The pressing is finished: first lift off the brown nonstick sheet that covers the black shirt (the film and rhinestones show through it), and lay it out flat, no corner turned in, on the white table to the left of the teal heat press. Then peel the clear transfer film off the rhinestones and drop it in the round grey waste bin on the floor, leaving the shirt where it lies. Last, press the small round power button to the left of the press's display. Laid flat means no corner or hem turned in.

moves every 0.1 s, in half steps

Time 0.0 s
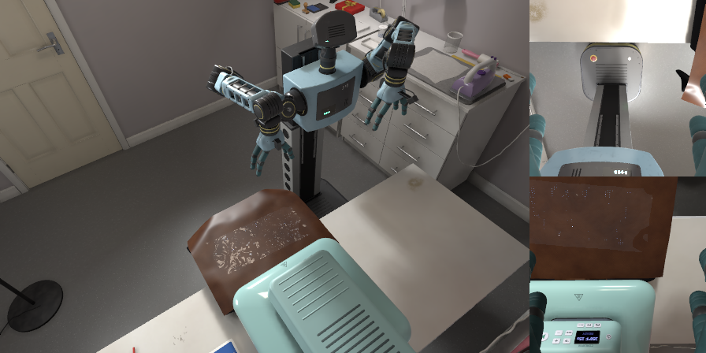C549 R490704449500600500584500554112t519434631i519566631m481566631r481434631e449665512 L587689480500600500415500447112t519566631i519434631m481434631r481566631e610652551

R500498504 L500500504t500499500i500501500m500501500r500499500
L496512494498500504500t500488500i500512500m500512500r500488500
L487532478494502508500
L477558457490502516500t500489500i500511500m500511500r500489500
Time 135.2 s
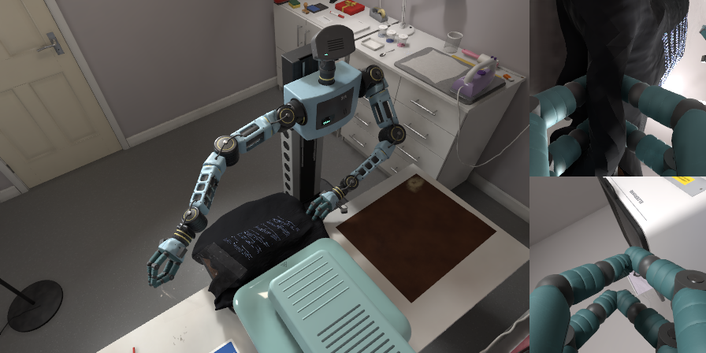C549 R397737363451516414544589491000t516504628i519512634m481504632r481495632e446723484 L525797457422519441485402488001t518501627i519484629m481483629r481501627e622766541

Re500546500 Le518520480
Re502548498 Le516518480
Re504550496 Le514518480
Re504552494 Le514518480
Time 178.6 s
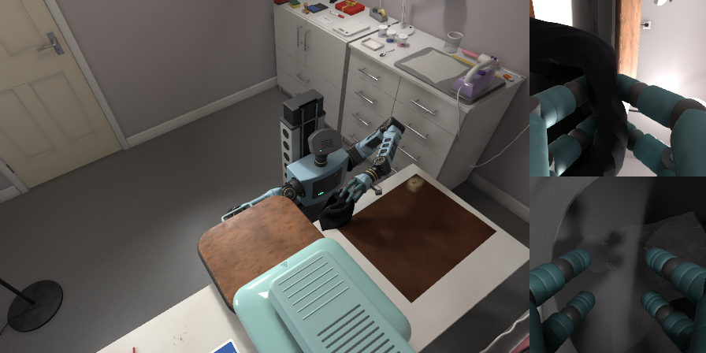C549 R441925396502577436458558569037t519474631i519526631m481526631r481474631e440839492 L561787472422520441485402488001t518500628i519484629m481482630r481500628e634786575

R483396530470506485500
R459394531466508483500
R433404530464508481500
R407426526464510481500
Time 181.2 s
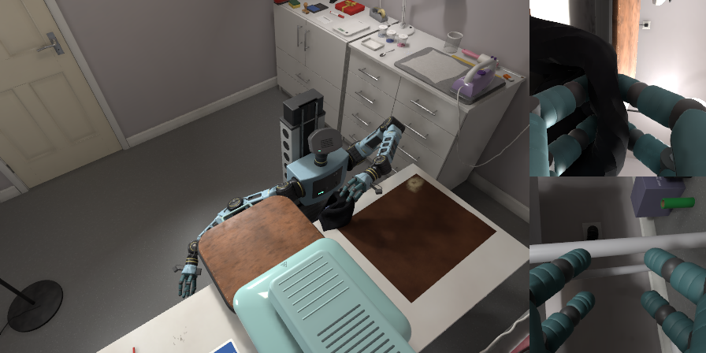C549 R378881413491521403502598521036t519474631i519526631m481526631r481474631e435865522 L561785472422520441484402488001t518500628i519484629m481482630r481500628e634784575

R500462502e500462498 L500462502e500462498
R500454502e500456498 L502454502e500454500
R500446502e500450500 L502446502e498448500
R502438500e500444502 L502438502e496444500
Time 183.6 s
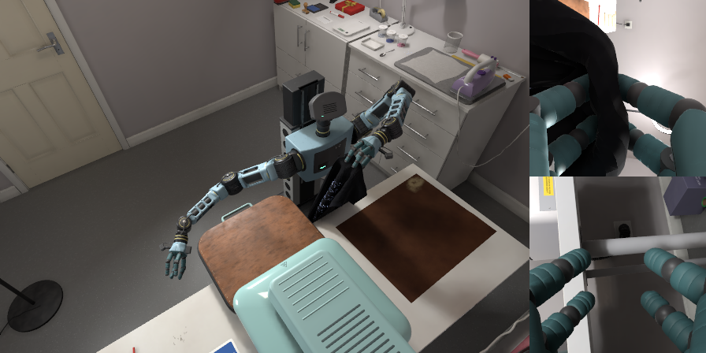C549 R378830413491521403502598521036t519474631i519526631m481526631r481474631e435813523 L561734472422520441484402488001t518500628i519484629m481482630r481500628e634733575

R502448500e500450498 L500448504e500448500
R502448502e500450498 L502448504e500448500
R502444502e500448500 L502444504e500448500
R500444502e500448500 L502446502e500448498
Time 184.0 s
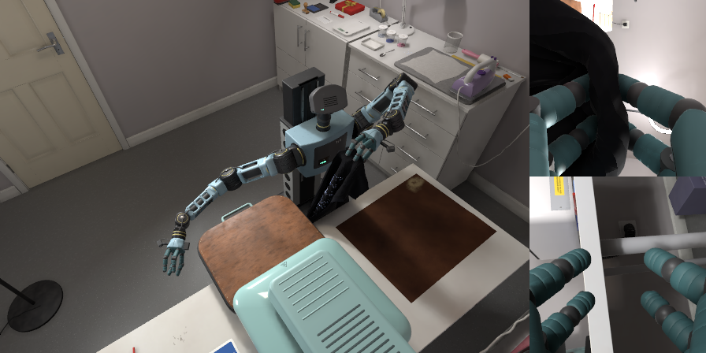C549 R378820412491521403502598521036t519474631i519526631m481526631r481474631e435804523 L561724472422520441484402488001t518500628i519484629m481482630r481500628e634724575

R500446502e500448498 L500448502e500448498
R500446502e500448498 L500448502e498446498
R502446502e500448500 L500446502e498446500
R502444502e500448500 L502444504e498446500
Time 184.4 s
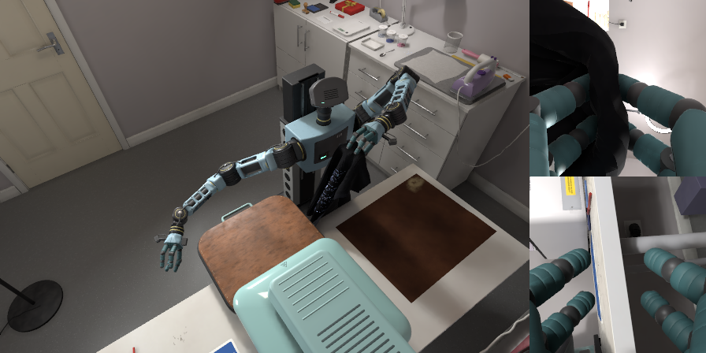C549 R378811412491521403502598521036t519474631i519526631m481526631r481474631e435796523 L561716472422520441484402488001t518500628i519484629m481482630r481500628e634715575

R500444502e500448500 L502444504e500448500
R500446502e500450498 L502446504e500448500
R500448502e500450498 L502448502e500448498
R502448502e500450498 L500448502e500448498
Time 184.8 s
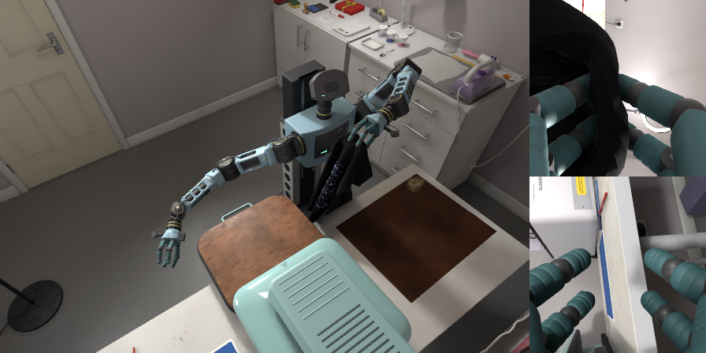C549 R378802412490521403502598521036t519474631i519526631m481526631r481474631e435787523 L561707472422520441484402488001t518500628i519484629m481482630r481500628e634707575

R502446502e500448500 L500446502e498446498
R502444502e500448500 L500446504e498446500
R500444502e500448498 L502446504e500446500
R500444502e500448498 L502446504e500446500
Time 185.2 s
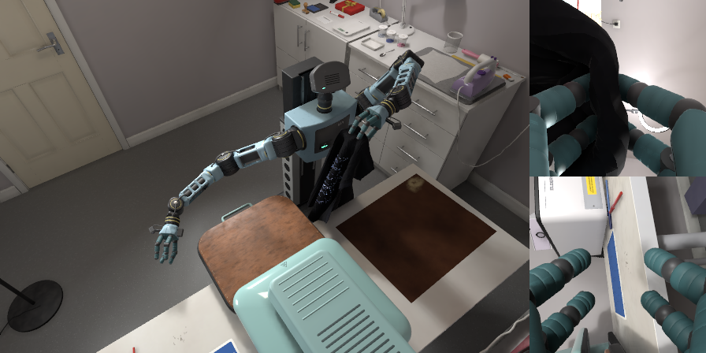C549 R378794412491521403502598521036t519474631i519526631m481526631r481474631e435778523 L561698472422520441484402488001t518500628i519484629m481482630r481500628e634698575

R500448502e500450498 L502448502e500448498
R502452502e502452498 L502454502e502450498
R502460502e502458496 L500460502e504452498
R502468502e502466498 L500468504e504462498
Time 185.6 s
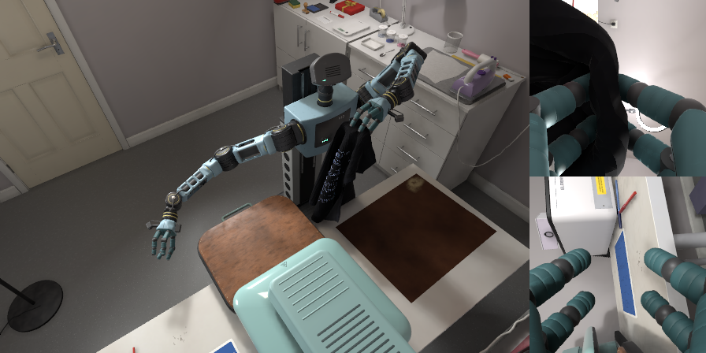C549 R378786412491521403502598521036t519474631i519526631m481526631r481474631e435770522 L561690472422520441484402488001t518500628i519484629m481482630r481500628e634689575

R500476502e502476498 L502478504e502474498
R500484504 L502486502e500486500
L502492502
hold
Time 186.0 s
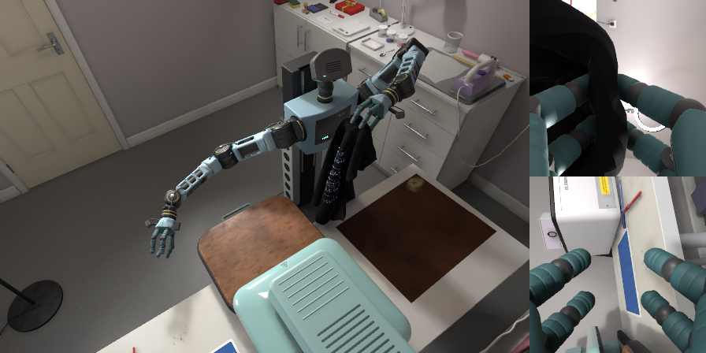C549 R378783412491521403502598521036t519474631i519526631m481526631r481474631e435767522 L561687472422520441485402488001t518500628i519484629m481482630r481500628e634686575

hold
hold
hold
hold
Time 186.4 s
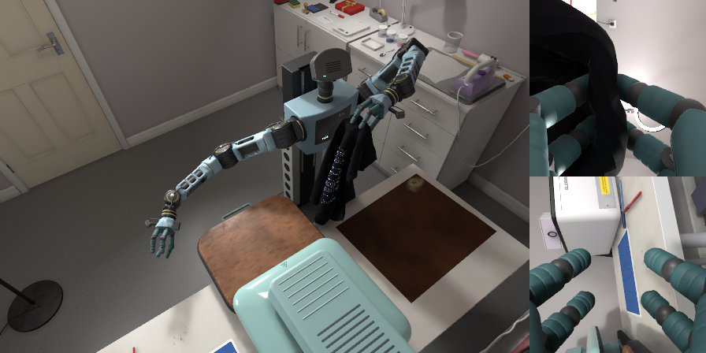C549 R378783413491521403502598521036t519474631i519526631m481526631r481474631e435767522 L561687472422520441484402488001t518500628i519484629m481482630r481500628e634686575

hold
hold
hold
hold
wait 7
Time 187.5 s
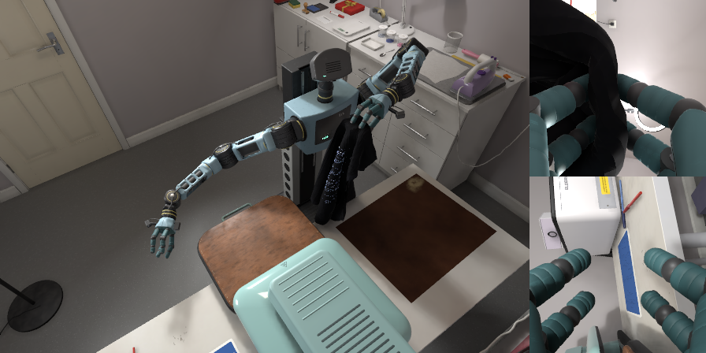C549 R378783413491521403502598521036t519474631i519526631m481526631r481474631e435767522 L561687472422520441484402488001t518500628i519484629m481482630r481500628e634686575

hold
hold
hold
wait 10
L492480512
